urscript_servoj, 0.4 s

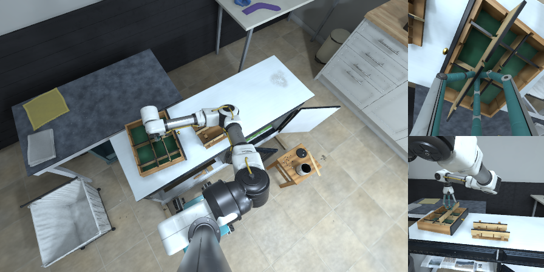R joints 63 23 -79 107 61 -94 -7, 534 18 130, 9 3 -100, 5 100 3, 0, tips 0 -7 198, 3 5 198, -3 5 199. Torso joints 457. Camera 31 -31 1158, 34 -17 -92, -45 -89 0
servoj([1.1064, 0.3963, -1.3833, 1.8667, 1.0673, -1.6446, -0.1238])
rq_move(255)
set_thumb([0.000, -0.007, 0.198])
set_index([0.003, 0.005, 0.198])
set_middle([-0.003, 0.005, 0.199])
set_torso([0.457])

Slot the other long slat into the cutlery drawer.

servoj([1.0782, 0.3983, -1.4167, 1.8450, 1.0209, -1.5989, -0.1263])
rq_move(144)
set_thumb([0.000, 0.034, 0.176])
set_index([-0.043, -0.025, 0.164])
set_middle([0.043, -0.025, 0.163])
